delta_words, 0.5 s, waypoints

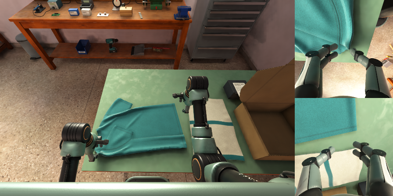R 210 648 411, 0 98 18, 1 -18 98, 45, tips 0 -32 146, 12 30 147, -12 30 147. L -247 682 169, 0 100 0, -1 0 -100, 30, tips 0 24 146, 12 -23 147, -12 -23 147. Base. Head 0 54. Camera 729, 0 81 58, 100 0 0

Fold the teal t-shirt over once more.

R right 0 open 1t500500500i500500500m500500500 L left 10 up 12 away 4 tipaway 0 open 1t500499500i500500500m500500500 B500500500
